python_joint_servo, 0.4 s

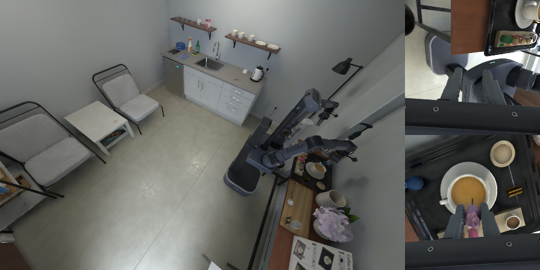R joints -49 29 -16 80 -17 77 52, 458 -11 1198, 16 -5 -99, -25 -97 0, 23. L joints 12 7 -34 78 15 106 -44, 321 418 1215, 0 -57 -82, 0 -82 57, 31. Torso joints 585. Base. Camera -259 -1094 2167, -27 55 -79, 83 54 9
right.servo_j([-0.857, 0.514, -0.283, 1.392, -0.289, 1.347, 0.907])
right.gripper.move(0.023)
left.servo_j([0.212, 0.128, -0.596, 1.367, 0.258, 1.850, -0.760])
left.gripper.move(0.031)
torso.move(0.585)
base.move(0.000, 0.000, 0.000)

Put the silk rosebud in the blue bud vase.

right.servo_j([-0.807, 0.792, -0.180, 1.005, -0.250, 1.429, 0.667])
right.gripper.move(0.022)
